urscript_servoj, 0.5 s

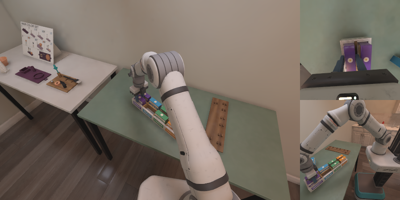R joints -29 55 76 0 49 -23, 633 324 895, 1 1 -100, 79 -61 0, 34. Torso joints 558. Base. Camera 2 162 1588, 67 10 -74, 15 -99 0
servoj([-0.5142, 0.9532, 1.3218, 0.0035, 0.8519, -0.4040])
rq_move(175)
set_torso([0.558])
set_base([0.000, 0.000, 0.0000])

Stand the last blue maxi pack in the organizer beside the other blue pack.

servoj([-0.4522, 0.8681, 1.2679, 0.0102, 0.9974, -0.7241])
rq_move(152)
set_base([0.000, 0.000, -0.0007])
